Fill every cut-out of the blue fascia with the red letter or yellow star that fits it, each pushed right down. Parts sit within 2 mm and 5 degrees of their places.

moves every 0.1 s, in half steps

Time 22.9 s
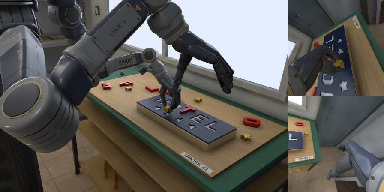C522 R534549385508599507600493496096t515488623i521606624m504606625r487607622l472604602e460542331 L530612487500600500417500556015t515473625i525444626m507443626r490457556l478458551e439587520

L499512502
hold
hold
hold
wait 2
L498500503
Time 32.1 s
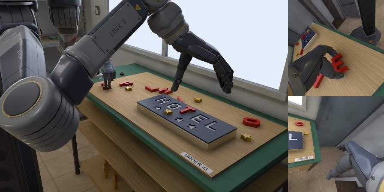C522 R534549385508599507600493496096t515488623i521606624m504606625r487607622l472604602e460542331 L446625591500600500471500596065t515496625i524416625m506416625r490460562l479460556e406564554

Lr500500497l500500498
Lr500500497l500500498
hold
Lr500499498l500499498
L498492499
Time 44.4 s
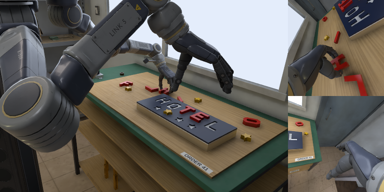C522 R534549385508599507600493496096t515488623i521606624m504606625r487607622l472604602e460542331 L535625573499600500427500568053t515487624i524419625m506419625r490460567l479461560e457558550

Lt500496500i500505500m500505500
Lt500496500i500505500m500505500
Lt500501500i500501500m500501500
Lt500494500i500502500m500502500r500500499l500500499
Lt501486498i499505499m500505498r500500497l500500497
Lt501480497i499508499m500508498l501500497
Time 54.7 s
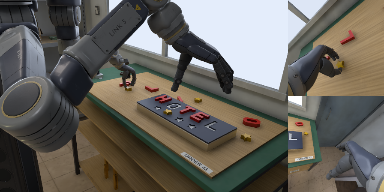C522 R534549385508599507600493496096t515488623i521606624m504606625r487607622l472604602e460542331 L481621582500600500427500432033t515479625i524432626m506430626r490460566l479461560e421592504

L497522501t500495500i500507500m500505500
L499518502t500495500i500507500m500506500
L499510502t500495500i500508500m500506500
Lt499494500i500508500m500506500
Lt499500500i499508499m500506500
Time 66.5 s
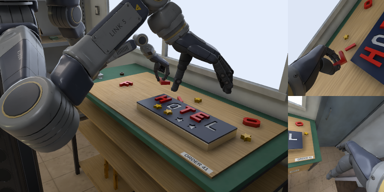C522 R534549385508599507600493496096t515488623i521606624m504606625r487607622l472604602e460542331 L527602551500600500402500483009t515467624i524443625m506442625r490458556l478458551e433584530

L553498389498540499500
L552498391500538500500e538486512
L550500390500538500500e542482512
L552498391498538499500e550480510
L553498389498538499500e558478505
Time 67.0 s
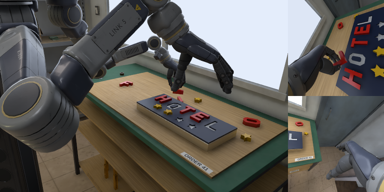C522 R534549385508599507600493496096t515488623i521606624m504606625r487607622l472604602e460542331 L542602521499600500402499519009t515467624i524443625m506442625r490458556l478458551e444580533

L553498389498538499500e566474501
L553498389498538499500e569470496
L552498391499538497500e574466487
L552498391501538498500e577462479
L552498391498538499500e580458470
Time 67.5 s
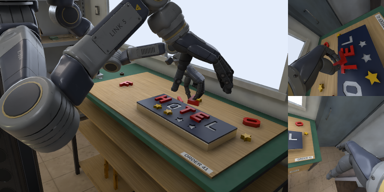C522 R534549385508599507600493496096t515488623i521606624m504606625r487607622l472604602e460542331 L556602494499600501413499550009t515467624i524443625m506442625r490458556l478458551e463572531

L551498392498536499500
L549498399499534497500
L541498412499530497500
L533498431498524499500
L521504454498516499500
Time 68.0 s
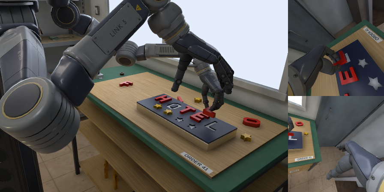C522 R534549384508599507600493496096t515488623i521606624m504606625r487607622l472604602e460542331 L569603467499600500433500575009t515467624i524443625m506442625r490458556l478458551e482560518

L511514474498510499500
L504534490
L500552500t503482494r500499500
L496546502
L496528502501500498500
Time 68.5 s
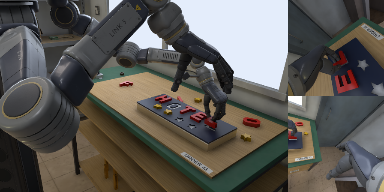C522 R534549385508599507600493496096t515488623i521606624m504606625r487607622l472604602e460542331 L571613465500600500436500577009t515467624i524443625m506442625r490457556l478458551e483560512

L497512501
hold
hold
hold
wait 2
L498502503498502499500
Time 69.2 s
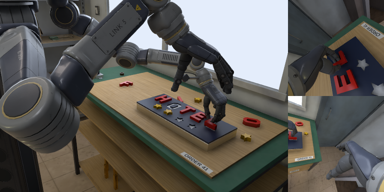C522 R534549385508599507600493496096t515488623i521606624m504606625r487607622l472604602e460542331 L571614465500600500436500577009t515467624i524443625m506442625r490457556l478458551e483561512

L500504504496504500500
L499506502
L497506501
hold
hold
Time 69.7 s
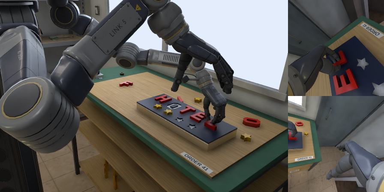C522 R534549385508599507600493496096t515488623i521606624m504606625r487607622l472604602e460542331 L571615465500600498437501578009t515467624i524443625m506443625r490457556l478458551e483561511

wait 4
L496498502
hold
hold
hold
L496502502
L498508503
hold
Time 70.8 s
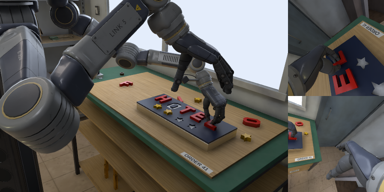C522 R534549384508599507600493496096t515488623i521606624m504606625r487607622l472604602e460542331 L571616465500600498437501578009t515467624i524443625m506443625r490457556l478458551e483561511

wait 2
L497500501t502487496i498508498m500506497
L497498501t501495499i499503499m500502499
Lt500501500i500499500m500499500
Lt500502500i500498500m500498500
L496496502t500503500i500497500m500497500
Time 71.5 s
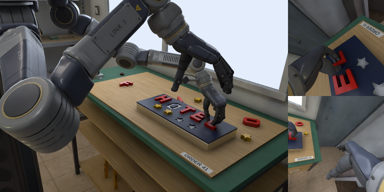C522 R534549385508599507600493496096t515488623i521606624m504606625r487607622l472604602e460542331 L571616465500600498437501578013t515469624i524441626m506441625r490457556l478458551e483561511

L496494502t500504500i500496500m500496500
L497488501i500494500m500495500r500501502l500501501
L497480501t500501500m500496500r500502506l501502505
L497472501r500501504l500501504
L497468501r500501503l500501503
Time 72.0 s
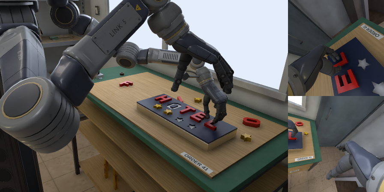C522 R534549385508599507600493496096t515488623i521606624m504606625r487607622l472604602e460542331 L571612465500600498437501578022t515472624i524435626m506435625r490459561l478460555e483561512

L496470502r500500502l500500502e507486507
L496476502e507486507
L497486501r500500502l501500502
L497494501r500500502
Lr500500502l501500502
Lr500500502
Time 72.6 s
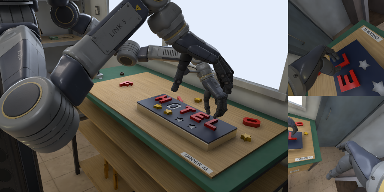C522 R534549385508599507600493496096t515488623i521606624m504606625r487607622l472604602e460542331 L571608465500600498437501578022t515472624i524435626m506435625r490459564l479461558e484559514

hold
Rr500499500 Ll500500501
Ri501500500m501500500r500480501l501492504 Lr500501501
Ri502500500m502500500r501448487l503463506
Ri502500500r502437457l507439486
Rr502458447l506447460
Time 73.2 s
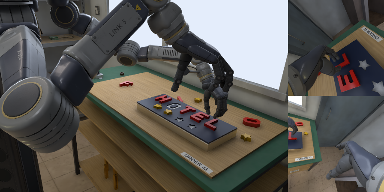C522 R534549385508599507600493496096t515488623i523605624m506606625r489544594l476552600e460542331 L571608465500600498437501578022t515472624i524435626m506435625r490460566l479461560e484559514

Rr502486461l505473456
Rr501499487l501496474
Rr500500498l500500491
Rr500500498
Rr500501497l500500498 L495490504501500498500
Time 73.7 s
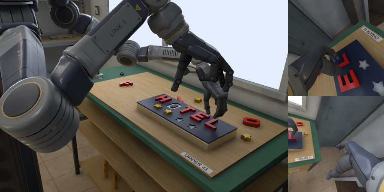C522 R534549385508599507600493496096t515488623i523606624m506606625r490540568l479538563e460542331 L571608465500600498437501578022t515472624i524435626m506435625r490460566l479461560e484559514

Rr500500498l500500498 L490480508500500493500
Rr500500498 L477458521499500483500
Rr500500499l500500498 L466436535501500472500
L456424548501500461500
L447420554501500453500
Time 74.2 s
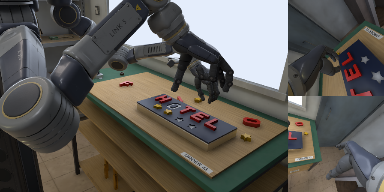C522 R534549385508599507600493496096t515488623i523606624m506606625r490540566l478539560e460542331 L564593474525597499439516578022t515472624i524435626m506435625r490460566l479461560e472567525

L445418558500500451500
L445418558498500450500
L445420558500502451500e408546511
L448424557500502451500e413540500
L453434553500500455500e420536485
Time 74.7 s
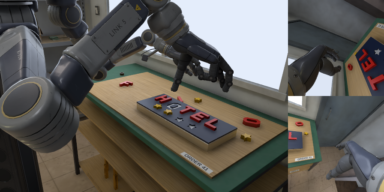C522 R534549385508599507600493496096t515488623i523606624m506606625r490540566l478539560e460542331 L551571489566575499453542578022t515472624i524435626m506435625r490460566l479461560e446582529

L458446549499500460500e429532474
L467468538501500468500e443526471
L477490526500500477500
L486498515501500487500
L493500507
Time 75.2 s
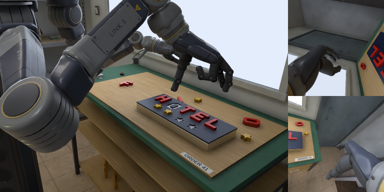C522 R534549385508599507600493496096t515488623i523606624m506606625r490540566l478539560e460542331 L545564497582558500464551578022t515472624i524435626m506435625r490460566l479461560e432588521

L498500503499500497500
L497500501498500499500
hold
hold
hold
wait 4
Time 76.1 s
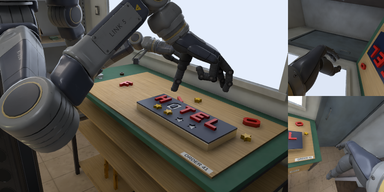C522 R534549385508599507600493496096t515488623i523606624m506606625r490540566l478539560e460542331 L545564497582557500464551578022t515472624i524435626m506435625r490460566l479461560e431588521

L497500501 B500499502
B500498507
B500495515
B500493524
B500490532
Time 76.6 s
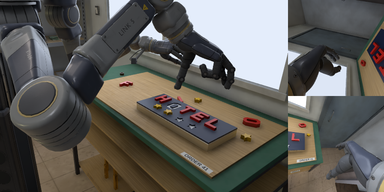C522 R537549390507599508600493501096t515488623i523606624m506606625r490540566l478539560e465542332 L542565502582557504460552576022t515472624i524435626m506435625r490460566l479461560e428589520

L498498499 B501488539
B501486546
B501484553
B501482559
B501481565
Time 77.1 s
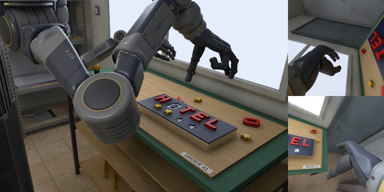C522 R545549406506599509598493518096t515488623i523606624m506606625r490540566l478539560e485542337 L531565517580557518447552568022t515472624i524435626m506435625r490460566l479461560e414588515

B501479570
B502478573
B502477576
B502476579
B502475582
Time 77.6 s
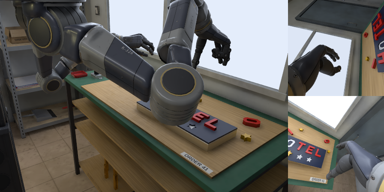C522 R552549438503599510588493548096t515488623i523606624m506606625r490540566l478539560e514542352 L504565540570557542429552548022t515472624i524435626m506435625r490460566l479461560e396588503

B502475583
B502476582
B502476581
B502476580
B502477578
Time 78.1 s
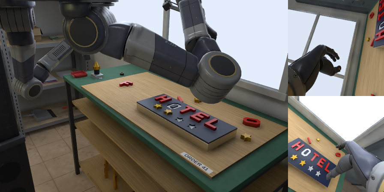C522 R549549471500599510569493572096t515488623i523606624m506606625r490540566l478539560e539542378 L472564553554557561418552524022t515472624i524435626m506435625r490460566l479461560e380588485

B502478574
B502479570
B501480566
B501481561
B501483555
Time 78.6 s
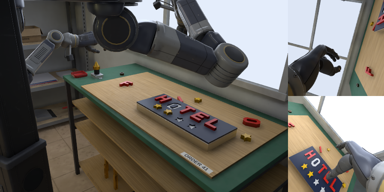C522 R539549496497599510548493587096t515488623i523606624m506606625r490540566l478539560e554542404 L444564556537557573414552503022t515472624i524435626m506435625r490460566l479461560e372588466

B501486548
B500488541
B500490534
B500492526
B500495518
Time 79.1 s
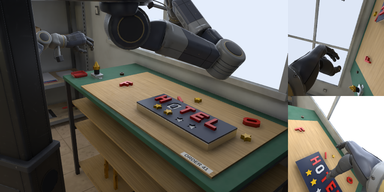C522 R532549508496599509536493593096t515488623i523606624m506606625r490540566l478539560e558542420 L429564555527557577415552491022t515472624i524435626m506435625r490460566l479461560e370588455

B500497510
hold
hold
hold
hold
R503502495500502500500t500507501i500489501m500492500
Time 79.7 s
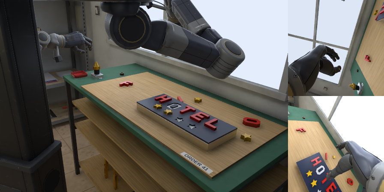C522 R531549509496599509535493593096t515488623i523606624m506606625r490540566l478539560e559542422 L428565554526557578415552490022t515472624i524435626m506435625r490460566l479461560e370588454

R509510489500504500500t500512501i500485501m500488500 L497500498
R525526475499510502500t500512501i501487500m500488500
R542540463497516501500t500513500i501489500m500488500
R560552450497524501500t500512500i500488500m500488500
R571560443497528501500t500513500i500487500m500488500e486540428
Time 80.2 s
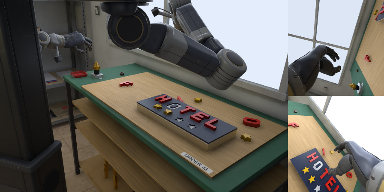C522 R540558502496600508547494588065t515506624i524585625m506588625r490540566l478539560e557549412 L428565554526557578415552490022t515472624i524435626m506435625r490460566l479461560e370589453

R576564439496530500500t500512500i500490500m500488500e481538425
R577564437496530500500t500510500i500495500m501494500e473538429
R575564436496530500500t500503500i500497500m501495500e469540433
R575564436496530500500t500502500i500499500m500496500e466536441
R576564439496532500500t500501500i500497500m500497500e466532448
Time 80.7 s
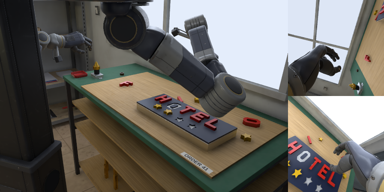C522 R562576485497600506570498572043t515518624i524574625m507576625r490540566l478539560e550560392 L428565554526557578415552490022t515472624i524435626m506435625r490460566l479461560e370589453

R576564439496532500500t500509499i499495500m500495499r500500498l501501498
R575564436496530500500t500502500i500499500m500498500r500500499l500500499
R574562438496530500500t500499500i500502500m500501500r500500501
R576562439498530499500r500500501l500500501e472518473
R576564439497530498500e476514478
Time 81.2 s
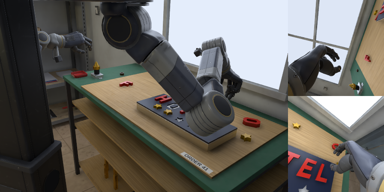C522 R581592470498600503586500551038t515521624i524573625m506574625r490540566l478539559e540567382 L428565554526557578415551490022t515472624i524435626m506435625r490460566l479461560e370589454

R574564438497530498500e478514486
R569564442497528498500e481514493
R560564450498524499500e486512500
R548560461498520499500
R530554474498514499500
